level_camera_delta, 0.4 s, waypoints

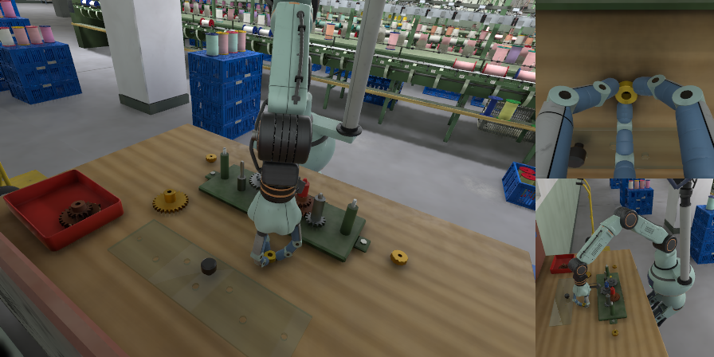R 38 431 383, 0 100 0, 46 0 -89, 18, tips 0 -15 146, 15 9 146, -16 9 146. Base. Camera 446, 4 55 83, 100 -8 0

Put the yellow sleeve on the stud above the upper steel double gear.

R500490501500500500484t500512494i486491492m516491492 B500500500
